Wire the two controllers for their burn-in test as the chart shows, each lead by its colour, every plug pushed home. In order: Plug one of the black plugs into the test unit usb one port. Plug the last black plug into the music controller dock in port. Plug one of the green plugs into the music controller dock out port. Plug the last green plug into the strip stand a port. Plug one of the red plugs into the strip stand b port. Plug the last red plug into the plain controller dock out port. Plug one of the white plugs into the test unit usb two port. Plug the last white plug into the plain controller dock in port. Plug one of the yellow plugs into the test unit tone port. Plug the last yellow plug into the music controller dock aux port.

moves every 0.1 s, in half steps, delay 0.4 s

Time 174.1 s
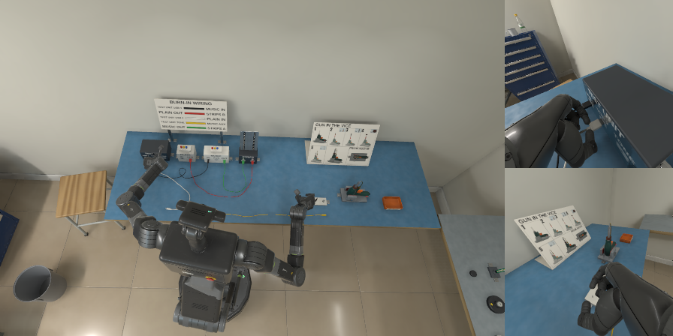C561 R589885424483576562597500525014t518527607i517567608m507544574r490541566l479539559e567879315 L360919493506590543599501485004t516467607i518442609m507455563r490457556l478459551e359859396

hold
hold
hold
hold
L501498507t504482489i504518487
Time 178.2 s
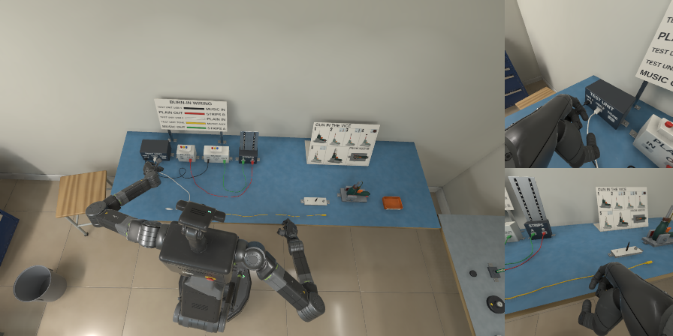C561 R559910385450581532553499585011t517529606i518566607m506544574r490540566l479539560e578842277 L376893471529578555589500454014t517473606i517433608m507456574r490459566l479461559e334841375

L518492495
R499500502
hold
hold
hold
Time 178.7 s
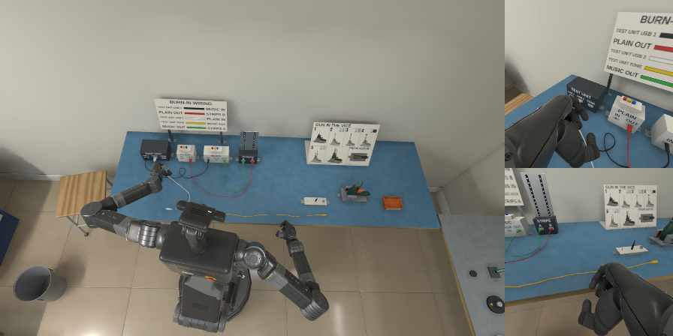C561 R556912382449582527547500588011t517529606i518566607m506544574r490540566l479539560e580839278 L393886462544577547573500432014t517473606i517433608m507456574r490459566l479461559e331836372

hold
R503500503 L499500506
L501502507
hold
hold
hold
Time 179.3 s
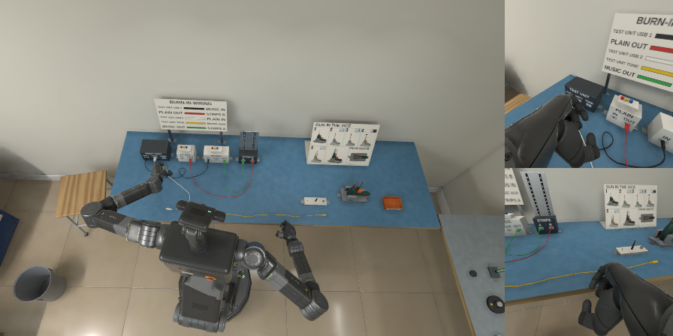C561 R556912382449582527547500588011t517529606i518566607m506544574r490540566l479539560e580840278 L394885461545577546572500430014t517473606i517433608m507456574r490459566l479461559e331836372

hold
B500504502
B500511504
B500519508
B500527511
B499534514
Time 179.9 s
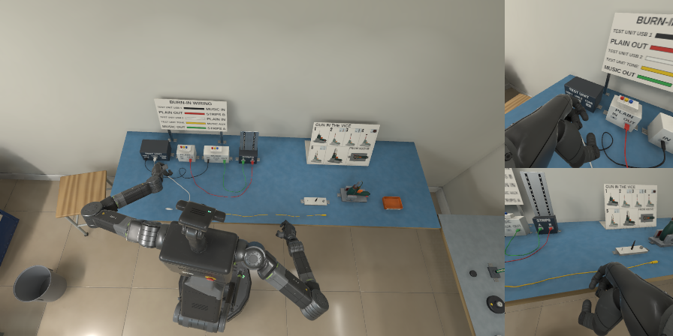C561 R557912383449582527547500588011t517529606i518566607m506544574r490540566l479539560e580839278 L394885462545577546572500430014t517473606i517433608m507456574r490459566l479461559e332837372

B499541516
B499546518
B499551520
B499556522
B499561525
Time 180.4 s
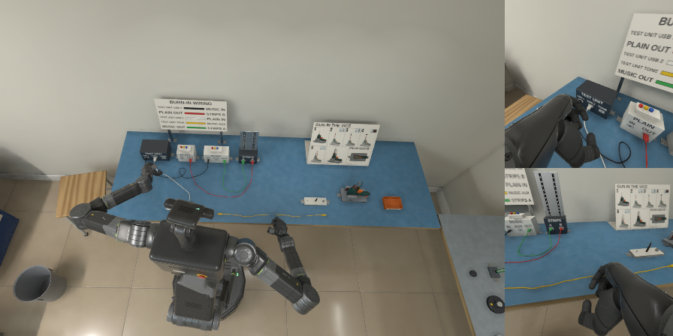C561 R542912388448582525543500590011t517529606i518566607m506544574r490540566l479539560e570840284 L376885462543577548574500433014t517473606i517433608m507456574r490459566l479461559e319837370

B498565526
B498566527
B498567527
B498568528
B498568527
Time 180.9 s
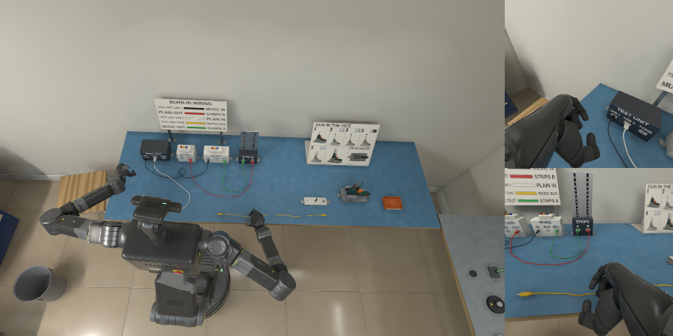C561 R508912399446582520536500593011t517529606i518566607m506544574r490540566l479539560e546840297 L337885459539577551579500439014t517473606i517433608m507456574r490459566l479461559e289837363

B498568527
B498566526
B499563526
B499560525
B499555522
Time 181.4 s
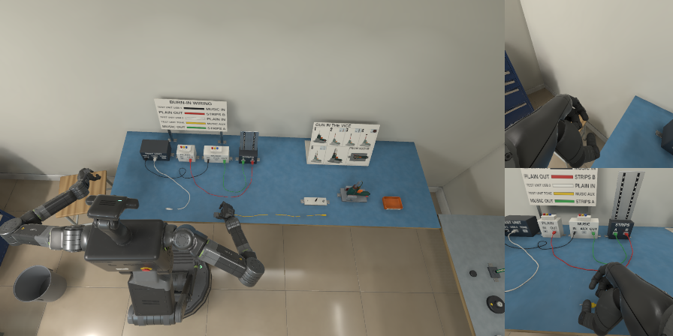C561 R465912408445582515526500597011t517529606i518566607m506544574r490540566l479539560e513839311 L289885450534577555585500448014t517473606i517433608m507456574r490459566l479461559e251837351

B499551520
B499544518
B499538516
B499532513
B500525509
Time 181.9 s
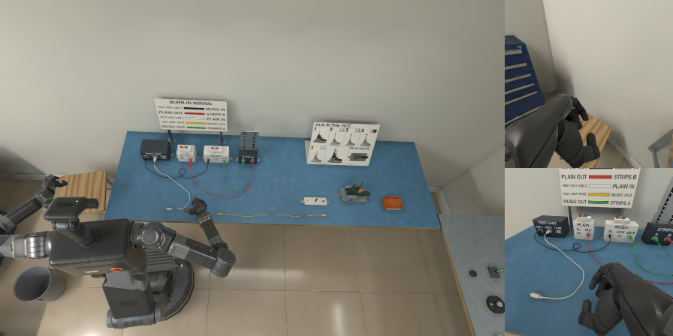C561 R425912413444582510517500598011t517529606i518566607m506544574r490540566l479539560e482840320 L246886439529576558590500455014t517473606i517433608m507456574r490459566l479461559e217837336

L503498503 B500517507
B500509504
hold
hold
hold
